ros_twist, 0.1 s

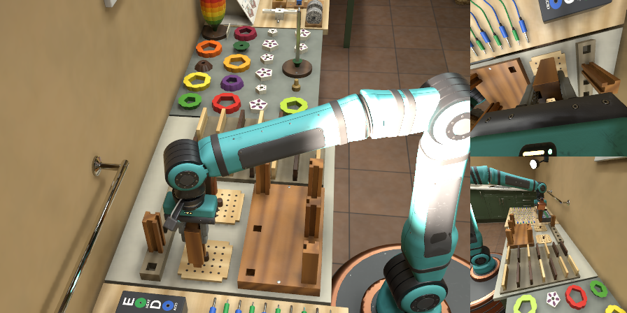R 635 -74 953, 1 -1 -100, 91 -41 1, 36. Camera 723 760 1928, -17 -73 -66, -96 27 -5

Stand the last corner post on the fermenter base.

twist: {linear: {x: -0.249, y: 0.103, z: 0.018}, angular: {x: 0.00, y: 0.00, z: 0.00}}
gripper: {position: 0.026}
